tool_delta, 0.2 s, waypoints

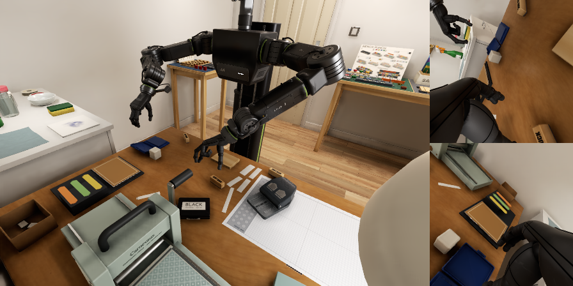R -283 387 773, 0 100 0, -55 0 -84, 54, tips 12 6 104, 20 72 105, 5 72 106, -9 34 55, -18 33 50. L -5 443 577, -20 89 -40, 90 0 -44, 74, tips 13 5 104, 20 -80 107, 5 -83 105, -9 -34 56, -18 -33 50. Base. Camera 520, 2 53 85, 100 -4 0

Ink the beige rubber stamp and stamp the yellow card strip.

R500500500500500500501t500500500i500500500m500500500r500500500l500500499 L492531512513489522501t500500500i501496499m499500500r500500500l501500499 B500500500
